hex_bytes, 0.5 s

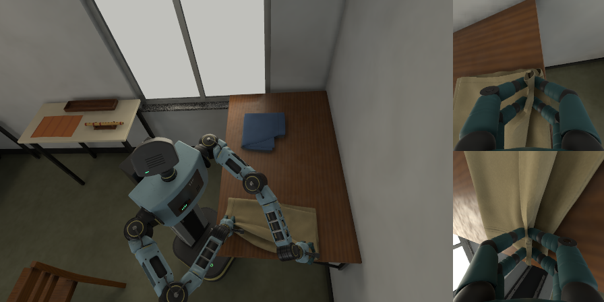R -154 1294 464, 11 85 52, -17 53 -83, 0, tips 18 -10 129, 19 5 127, -19 8 128, -19 -9 129. L 219 1286 306, 54 83 17, -17 31 -94, 0, tips 19 11 129, 19 -5 127, -19 -7 128, -19 9 129. Base. Camera 1326, -11 81 58, 99 13 0

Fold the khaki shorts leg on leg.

8078377F573C7F3803D698006AC8908009D28F18009D68ED80061C8FD80A8397F177880C7AAD6C80094C89180062E8E68006288F18009E48FF800800800
